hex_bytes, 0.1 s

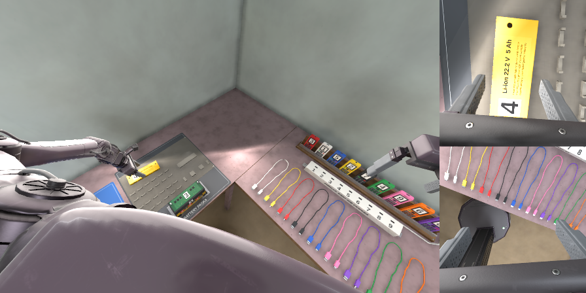R 430 352 157, 0 100 0, 94 0 -34, 110. L -421 762 389, 21 97 15, 60 -1 -80, 70. Base. Head 20 54. Camera 1609, 0 82 58, 100 0 0

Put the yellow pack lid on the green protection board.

8008008008008008000007FD7FF8078097FD8065D4800800800800800
